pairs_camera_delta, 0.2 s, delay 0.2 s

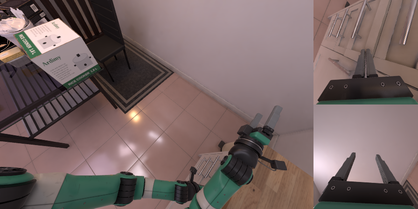R 404 32 382, 69 -66 29, 3 43 90, 63. L 288 453 568, 78 35 52, 62 -31 -72, 4. Base. Camera 1425, 0 -46 -89

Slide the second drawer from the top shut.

R: position x=+0 y=+1 z=+0 | L: position x=+1 y=+2 z=-1 rotation rx=+0.0 ry=+0.3 rz=+0.3 grip=+3 | base forward=+0 left=+0 turn_left=+0.0
